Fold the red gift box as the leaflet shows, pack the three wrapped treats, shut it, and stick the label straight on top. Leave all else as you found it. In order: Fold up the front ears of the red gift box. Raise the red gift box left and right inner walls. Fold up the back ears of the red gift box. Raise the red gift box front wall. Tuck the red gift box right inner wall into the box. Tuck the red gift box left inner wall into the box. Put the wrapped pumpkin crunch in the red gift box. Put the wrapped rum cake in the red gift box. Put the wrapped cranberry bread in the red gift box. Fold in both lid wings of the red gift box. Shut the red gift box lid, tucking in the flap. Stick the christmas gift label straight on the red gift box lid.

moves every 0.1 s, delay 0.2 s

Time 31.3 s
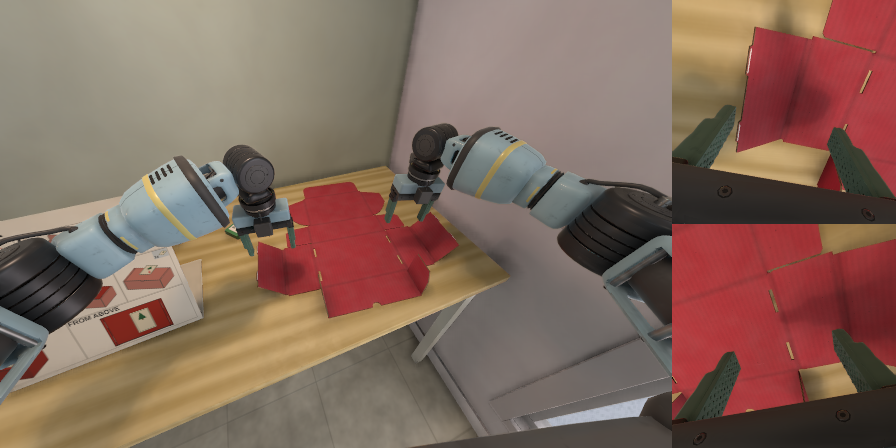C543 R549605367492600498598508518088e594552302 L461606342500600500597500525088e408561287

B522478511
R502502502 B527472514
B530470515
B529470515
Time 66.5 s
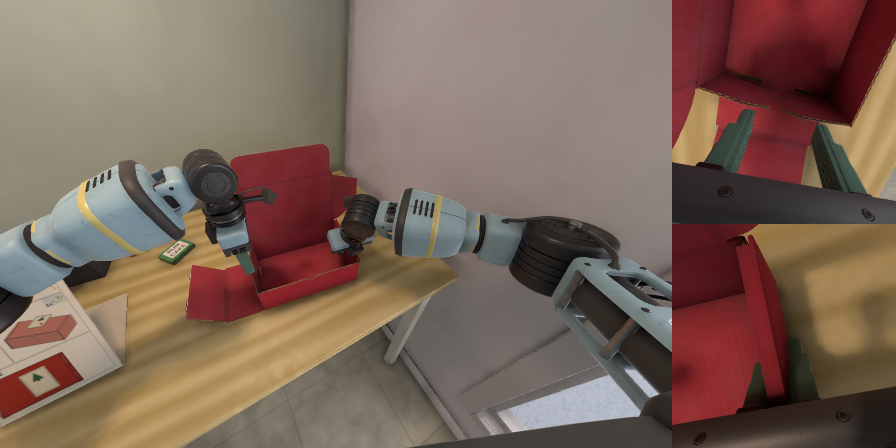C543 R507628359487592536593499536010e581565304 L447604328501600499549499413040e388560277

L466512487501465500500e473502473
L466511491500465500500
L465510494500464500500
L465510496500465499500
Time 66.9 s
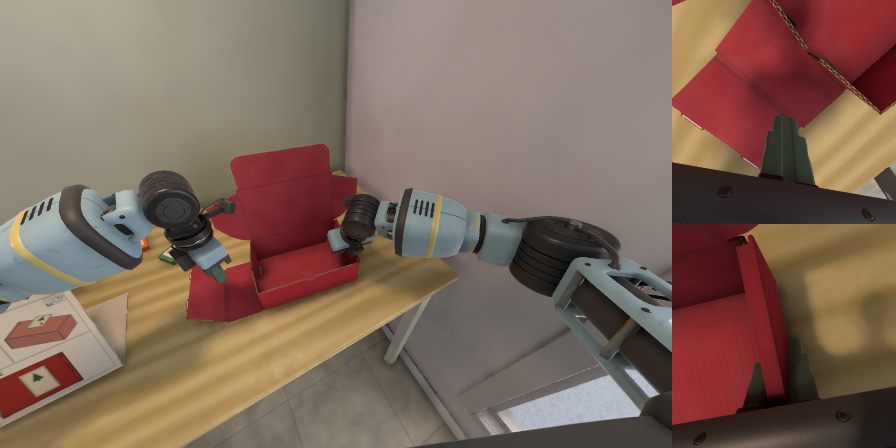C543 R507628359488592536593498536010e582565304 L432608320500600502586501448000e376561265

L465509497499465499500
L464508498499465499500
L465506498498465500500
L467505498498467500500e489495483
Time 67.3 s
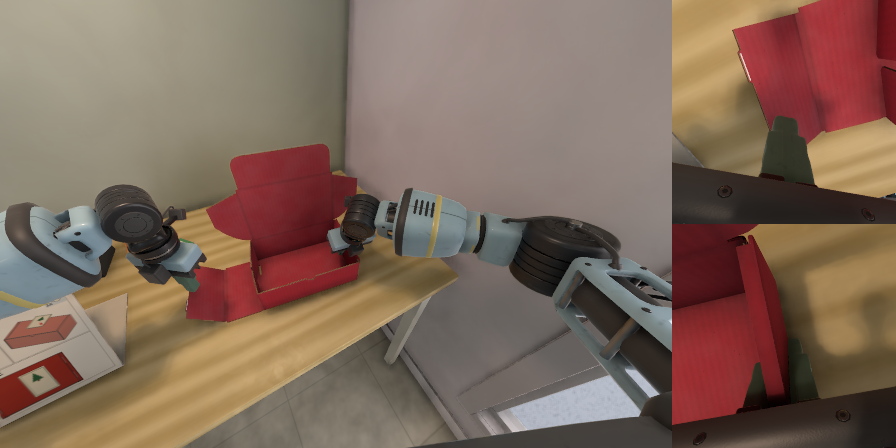C543 R507628359488592536593498536010e582565304 L417611318500600502600500498000e369562256

L480503499499479500500
L493501501
L500501502
hold
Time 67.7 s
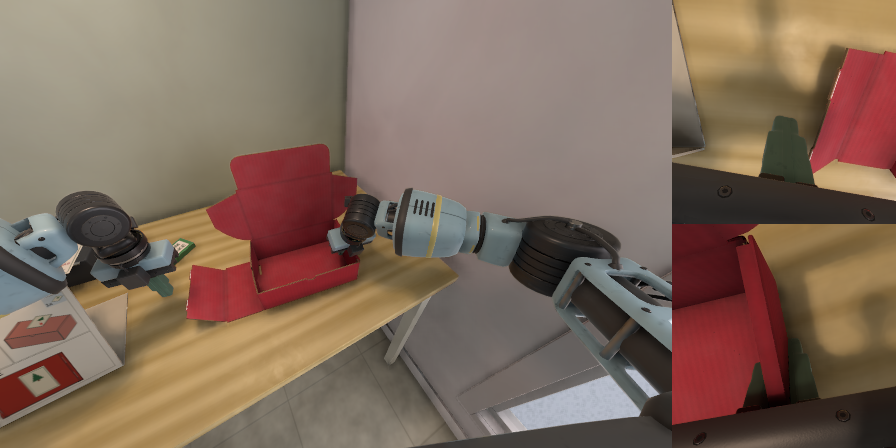C543 R507628359488592536593498536010e582565304 L407613316500600500593500536000e366560251

hold
hold
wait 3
L500518504
L500535505
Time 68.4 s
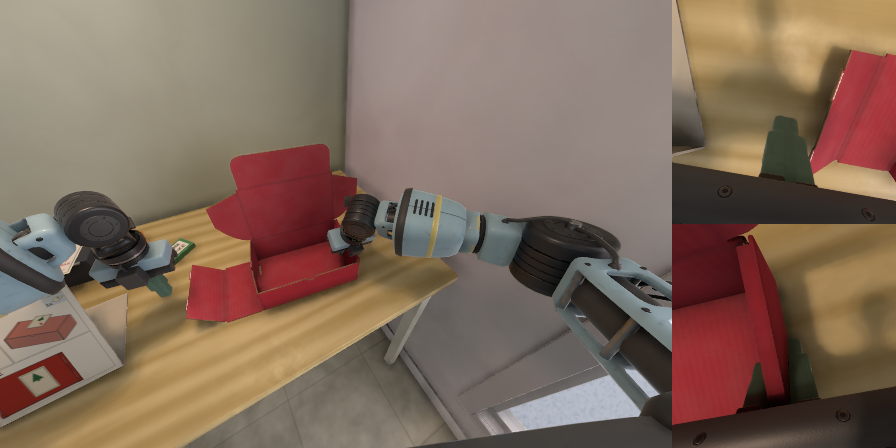C543 R507628359488592536593498536010e581565304 L406613316499600500593500536000e366560251

L502540504
L505533504
L509519506
L514504508500500499500
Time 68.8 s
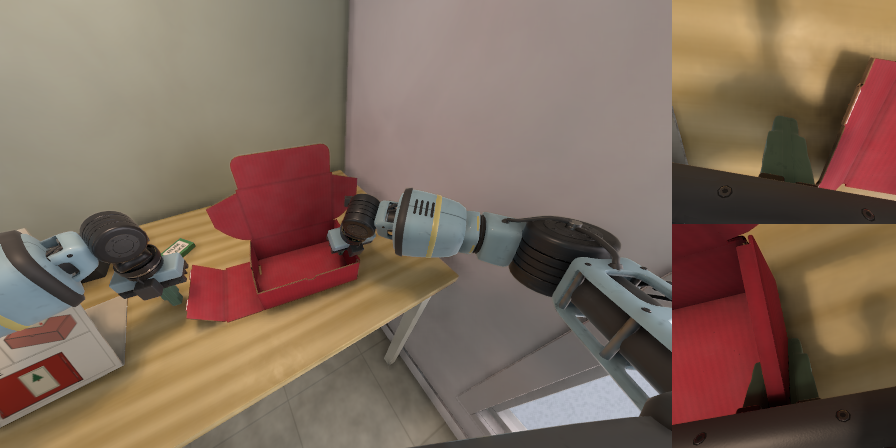C543 R507628359488592536593498536010e582565304 L408627317499600500593500536000e368566252

L520494510502500494500
L526492511504500489500
L529495513506500483500
L530498513507500480500e498504494
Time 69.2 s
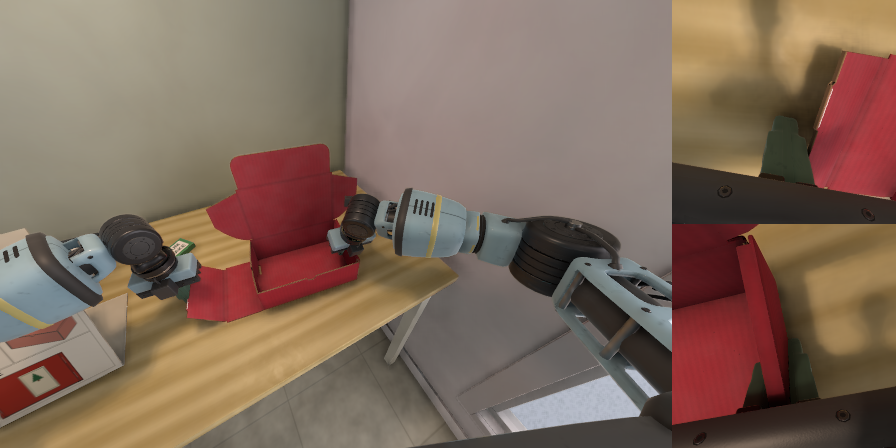C543 R507628359488593536593498536010e581565304 L416626320508600503593492535000e370568254

L523497511506500482500
L516492508505500485500
L512486506504500490500
L511481506503500494500
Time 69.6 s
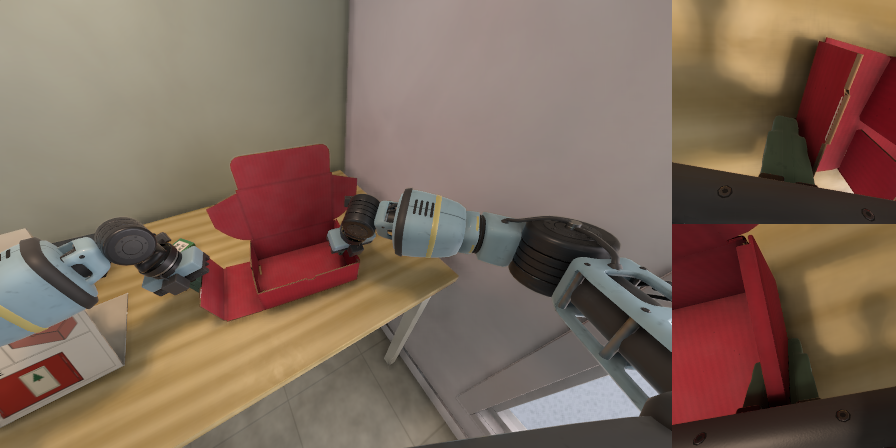C543 R507628359488593536593498536010e581565304 L426623324533594512588465533000e369569251

L514479507502501495500
L518478508501501495500
L522480510501500496500
L525482511501500496500
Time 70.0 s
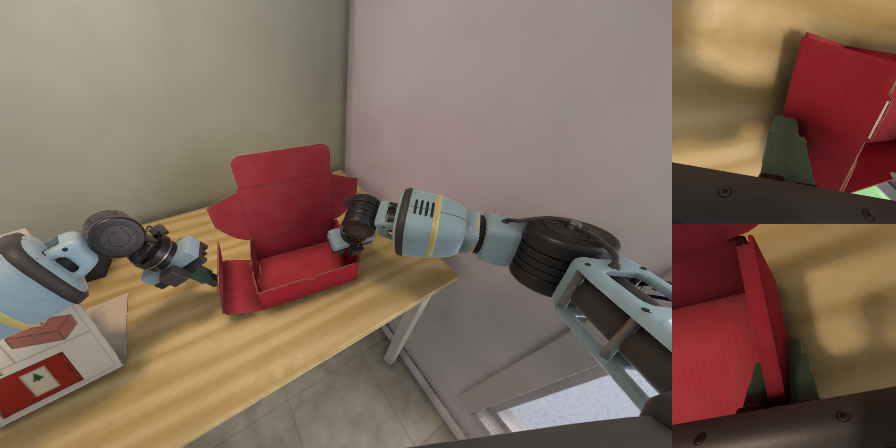C543 R507628359487593536593499536010e582565304 L431614326540590515584457532000e369568252

L523487510
L519493508
L511498506
hold
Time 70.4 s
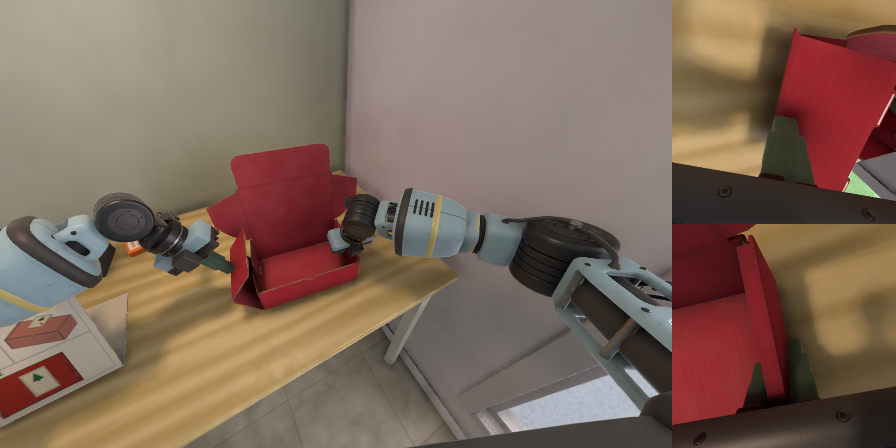C543 R507628359487593536593499536010e581565304 L440608330543588517583453531000e373568258

hold
L500502502
hold
L501502502500500499540
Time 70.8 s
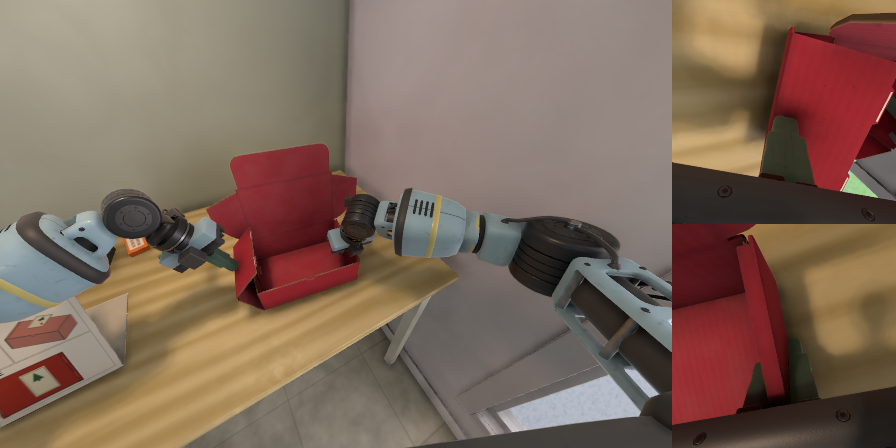C543 R507628359488593536593498536010e581565304 L441607330543589517583453531000e373568259

L501502502500500499540
L504502503500500500540
L512505507500500500531
L521508510499500501500e512502515
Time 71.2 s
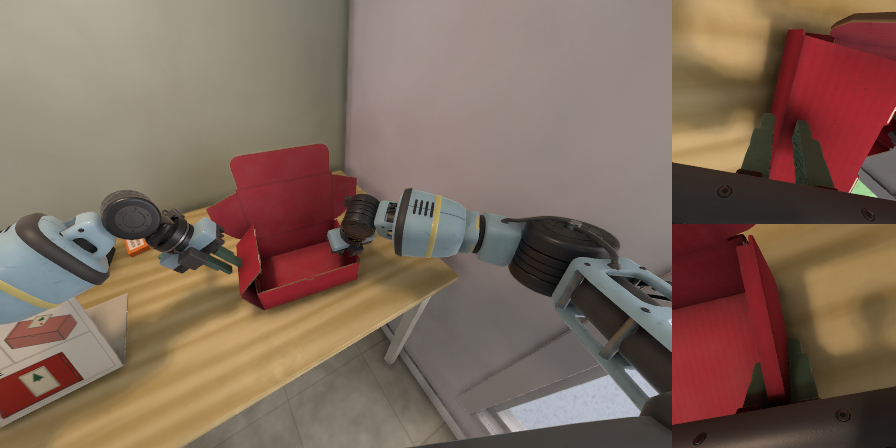C543 R507628359488593536593498536010e581565304 L442608330544588517583453531033e373569259

L526509512498500503500
L525508512498500507500
L517512511499500516500
L508517510500499525500
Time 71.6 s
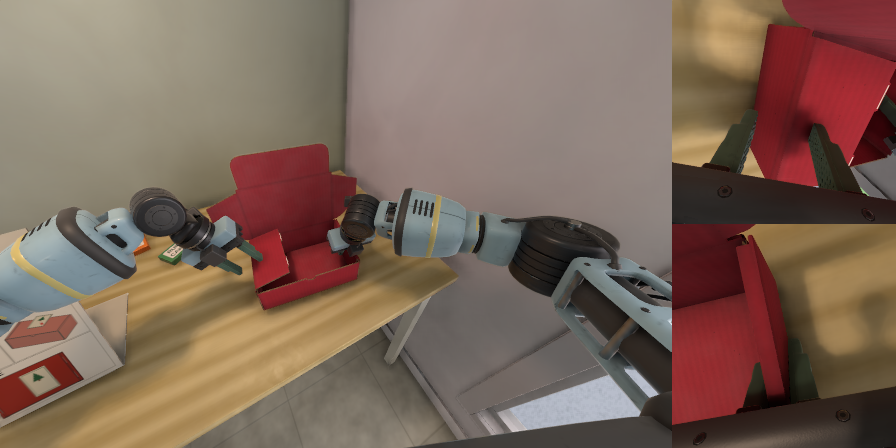C543 R507628359488593536593498536010e581565304 L451610334540590516585457532050e380569267

L501520511504497529500
L497523512508496528500
L495524512510497522500
L495522511511498515500e511503507
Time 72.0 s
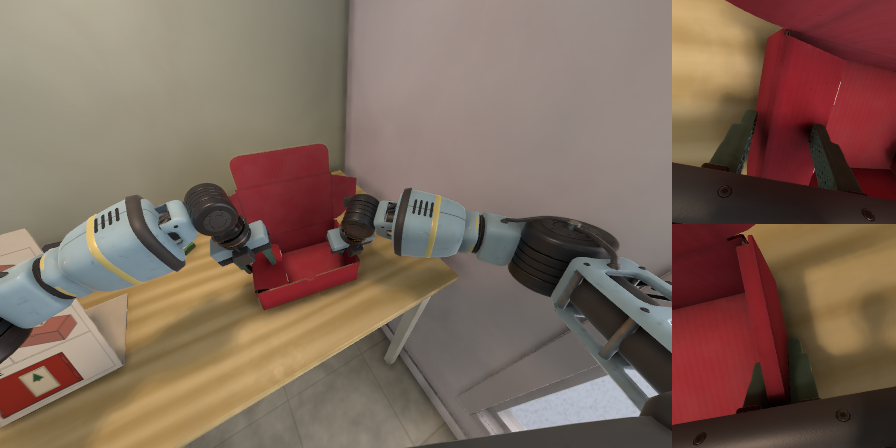C543 R507628359488593536593498536010e581565304 L453617337502598522594490534050e392567278

L496514508507498508500
L499506504
hold
hold
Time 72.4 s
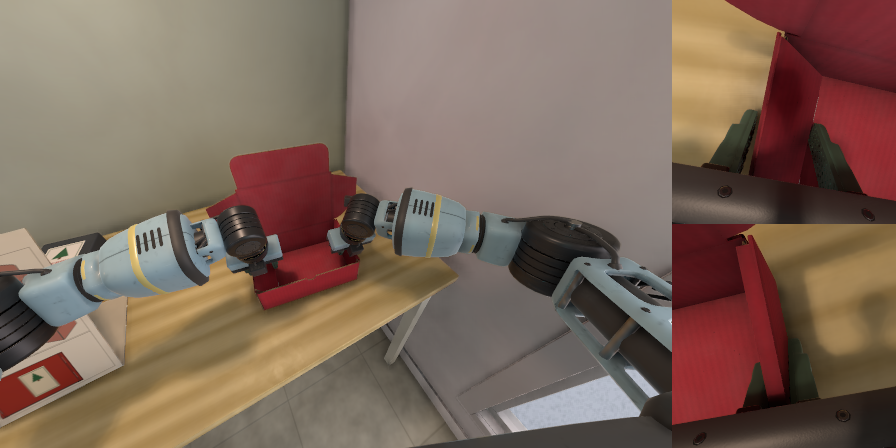C543 R507628359488593536593498536010e581565304 L452622340488594532593500536050e395568280

L494503501502500502460
L490505500504500503460
L488505499503500502461
L488505499
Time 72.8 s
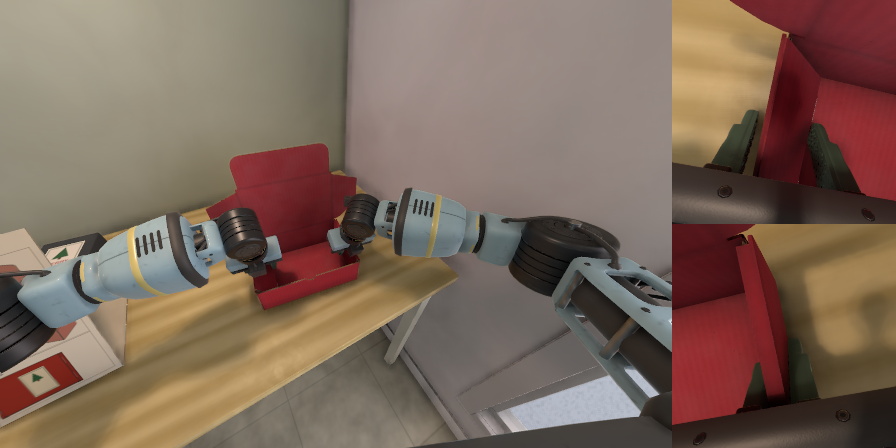C543 R507628359488593536593498536010e581565304 L450623340486593535594500535034e393568278

L492506500
L496509501
L496512501
L497515502
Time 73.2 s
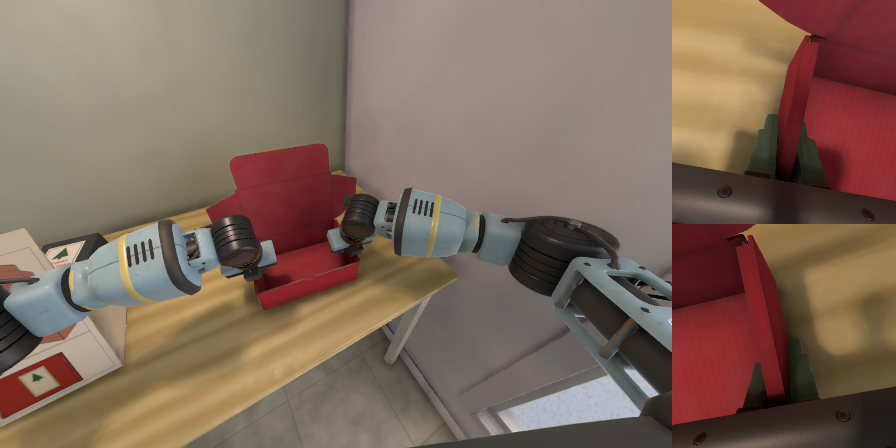C543 R507628359488593536593498536010e581565304 L448624339486592537594500535011e391569277

L497516502
L497516502
L497518502
L497519502500500501500
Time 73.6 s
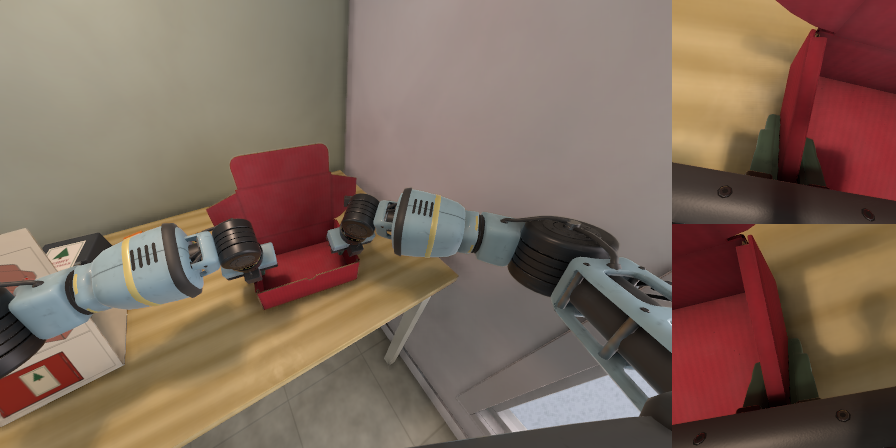C543 R507628360488593536593498536010e581565305 L448626339486592536593501536010e392570277

hold
hold
R500511502501500501497 L497511502500500501497
R499506502501500501505 L496506503
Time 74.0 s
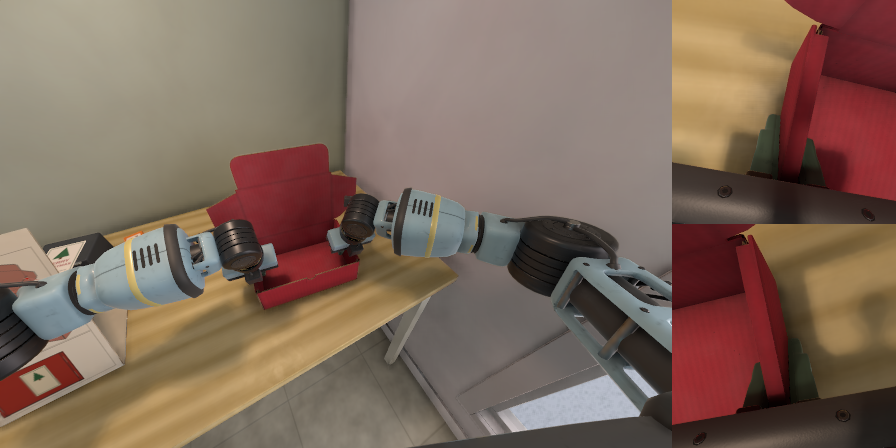C543 R507628360488593536593498536010e581565305 L448627339486592536593501536010e392571277

R496505501501503502500 L492505507501503501500
R492505500501505502500 L486504511502505501500e492495496
R488505498501507502500 L481504513502507501500
R486505497501509502500 L478504515502508501500
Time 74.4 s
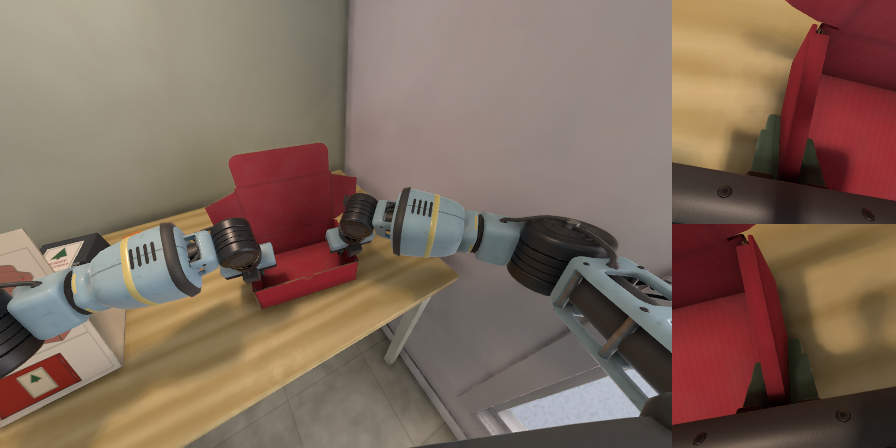C543 R506627359490593536594498533009e579565304 L446627340487593535595501532009e390569276

R485505496501509502500 L477504516502509501500
R485505496501509502500 L478504515502509501500
R487505496501508502500 L480504514502508501500
R489505497501506502500 L484504512502506501500
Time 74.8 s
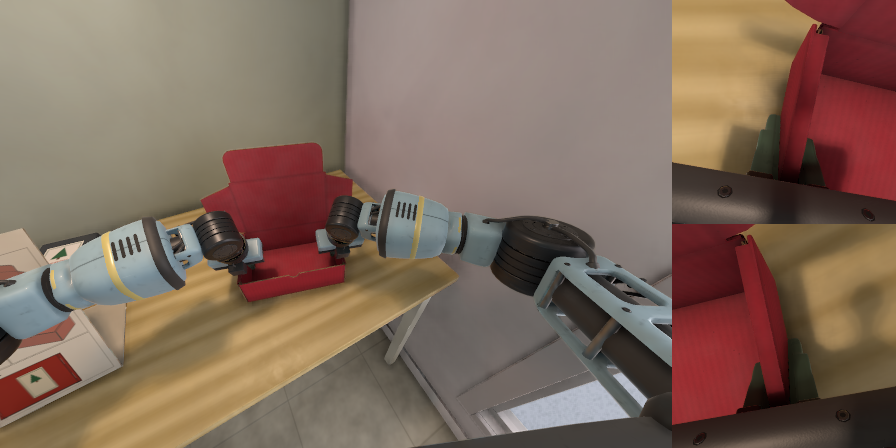C543 R500627357494593537598498520009e573566305 L438627345492593537598501520009e387567273

L489504507502503501500
L493504504
hold
hold
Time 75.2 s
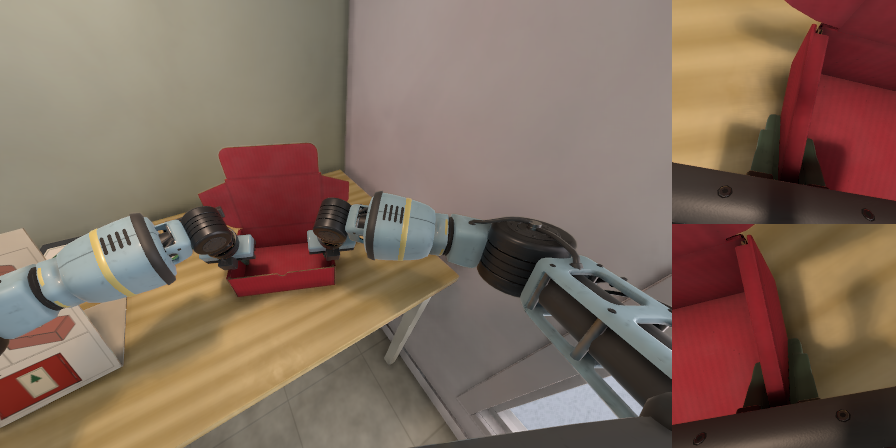C543 R497627356496593538599498514009e569566305 L435627348494593537599501514009e385567272

hold
R499505501e503511496
Re502518494
R500505501502500502500
R500505501
hold
